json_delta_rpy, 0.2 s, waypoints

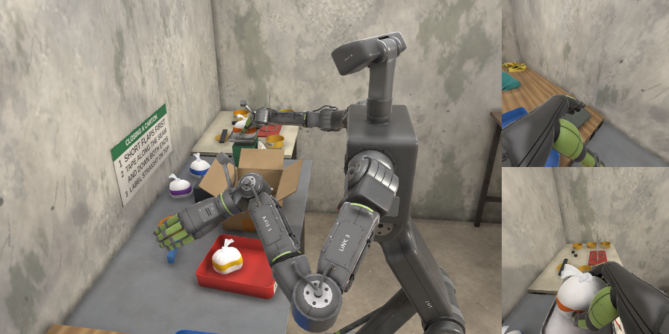R 572 -703 225, 65 -23 -72, -17 -97 15, 57, tips 15 12 124, 21 84 125, 4 83 125, -13 82 122, -28 80 109. L 500 300 367, 68 -31 -67, -52 -84 -14, 96, tips 15 12 123, 21 -106 124, 4 -106 125, -13 -107 122, -28 -104 102. Base. Camera 107 1106 959, 21 -87 -45, -98 -21 -5

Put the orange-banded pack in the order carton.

{"right": {"position": {"x": -19.8, "y": 84.9, "z": 37.6}, "rotation": {"roll": 1.9, "pitch": 2.8, "yaw": 7.3}, "grip": 0.44, "thumb": {"thumb_x": 1.1, "thumb_y": 20.2, "thumb_z": -2.8}, "index": {"index_x": 0.1, "index_y": -12.7, "index_z": -0.9}, "middle": {"middle_x": 0.0, "middle_y": -9.0, "middle_z": -2.0}, "ring": {"ring_x": 0.1, "ring_y": -2.8, "ring_z": -0.6}, "little": {"little_x": 0.1, "little_y": -1.9, "little_z": 1.0}}, "left": {"position": {"x": -1.1, "y": 0.8, "z": 0.3}, "rotation": {"roll": 0.0, "pitch": -0.1, "yaw": 0.2}}, "base": {"forward": 0.0, "left": 0.0, "turn_left": -0.1}}
